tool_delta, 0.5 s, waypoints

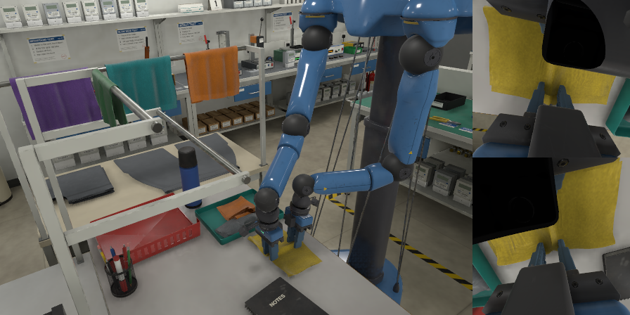R 76 820 900, 5 100 3, 52 0 -86, 28. L 164 819 954, -13 99 -7, -51 0 86, 28. Base. Camera 834, -2 45 89, 100 5 0

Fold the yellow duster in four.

R501500503500500500491 L501500502499499500491 B500500500
